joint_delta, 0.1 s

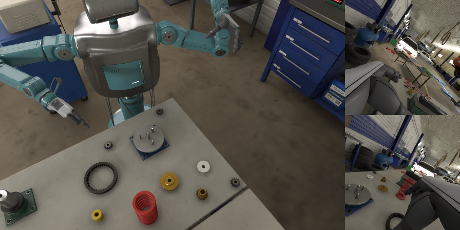R joints 11 92 0 139 82 -28 28, 437 -209 209, 15 42 -89, 82 45 36, 72, tips 15 -12 123, 16 106 124, 6 43 74. L joints 23 64 63 134 86 -89 104, 395 390 473, 68 -70 -20, -71 -70 7, 96, tips 15 12 123, 21 -106 124, 4 -106 125. Torso joints 208. Base. Camera 1084 30 1011, -58 14 -80, 24 97 0

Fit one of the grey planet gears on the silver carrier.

R456469519506581463557499t500500500i500500500m500500500 L500498501501500499500500
